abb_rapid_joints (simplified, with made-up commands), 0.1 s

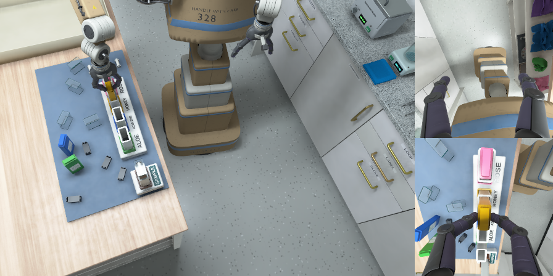R joints -17 129 5 117 -59 26 30, 296 -470 200, -2 0 -100, -20 98 0, 17, tips 0 -17 146, 0 17 146. L joints 139 10 -96 114 -70 43 -70, 271 85 310, 0 0 -100, 0 -100 0, 126, tips 0 75 146, 0 -74 147. Torso joints 542. Base. Camera 993 -308 1269, -38 15 -91, 17 98 10
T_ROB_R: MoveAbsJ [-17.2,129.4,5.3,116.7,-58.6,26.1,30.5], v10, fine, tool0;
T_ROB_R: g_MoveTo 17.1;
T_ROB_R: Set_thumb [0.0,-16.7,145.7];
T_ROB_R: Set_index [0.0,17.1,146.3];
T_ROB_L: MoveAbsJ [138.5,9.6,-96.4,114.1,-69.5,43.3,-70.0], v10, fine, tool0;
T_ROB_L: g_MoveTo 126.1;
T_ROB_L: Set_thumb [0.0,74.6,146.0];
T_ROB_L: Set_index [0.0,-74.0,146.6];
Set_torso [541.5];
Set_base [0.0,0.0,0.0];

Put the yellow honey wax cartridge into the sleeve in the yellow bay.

T_ROB_R: MoveAbsJ [-21.0,127.4,5.1,117.5,-56.4,21.4,31.3], v200, fine, tool0;
T_ROB_R: g_MoveTo 2.1;
T_ROB_R: Set_thumb [0.0,-1.2,139.1];
T_ROB_R: Set_index [0.0,-5.0,135.9];
T_ROB_L: MoveAbsJ [138.5,9.6,-96.4,114.2,-69.5,43.3,-69.9], v10, fine, tool0;
